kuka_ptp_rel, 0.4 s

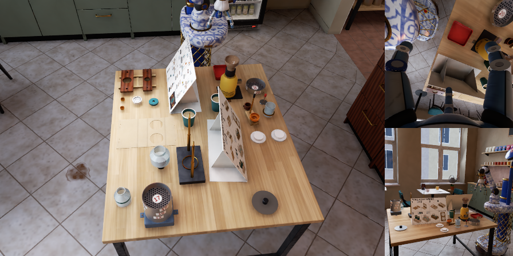R joints -105 -30 -69 109 -28 83 48, 385 69 1116, 0 1 -100, 100 -10 0, 142, tips 0 -82 147, 71 41 147, -71 41 147. Torso joints 511. Base. Camera 2043 -297 2106, -64 9 -76, 10 99 2

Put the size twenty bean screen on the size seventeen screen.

PTP_REL {A1 -0.07, A2 0.02, A3 -0.08, A4 -0.03, A5 0.01, A6 -0.01, A7 -0.01}
SET_base({forward 0.2, left 37.3, turn_left 0.21})
